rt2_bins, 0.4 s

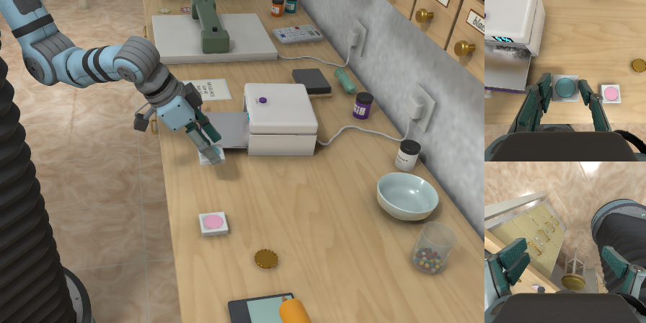R 449 -223 100, 14 25 -96, -97 -17 -19, 120. L 483 323 99, 39 39 -84, 70 -71 0, 49. Camera 926 -293 673, -40 67 -63, 83 55 6

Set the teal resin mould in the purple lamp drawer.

0 128 128 128 128 128 128 0 98 192 124 128 127 116 159
